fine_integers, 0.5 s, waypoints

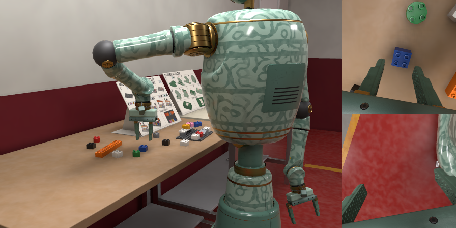R -33 -310 538, -26 -14 -96, 30 93 -21, 110. L 300 327 919, 0 0 -100, 67 75 -1, 45. Base. Camera -1037 937 1301, 86 -48 -19, -49 -87 -1
-3314,-30986,53807,-4787,-28544,2628,11000,30014,32719,91867,-11183,-29352,82,4548,0,0,0

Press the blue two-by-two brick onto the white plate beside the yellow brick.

-3296,-30936,53859,-4768,-28485,2472,11000,29998,33057,89927,-11159,-29312,41,4548,-35,21,7
